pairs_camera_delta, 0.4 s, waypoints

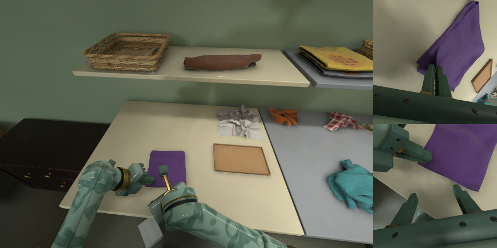R -76 246 496, -32 32 89, 79 -44 44, 70. L -142 219 567, 48 34 81, 68 -73 -10, 4. Base. Head 6 46. Camera 1405, 0 -70 -72

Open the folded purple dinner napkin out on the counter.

R: position x=+0 y=+0 z=-1 rotation rx=+0.0 ry=-0.1 rz=-0.2 | L: position x=-4 y=+1 z=-1 rotation rx=+0.2 ry=+0.5 rz=-0.5 grip=+3 | base forward=+0 left=+0 turn_left=+0.0
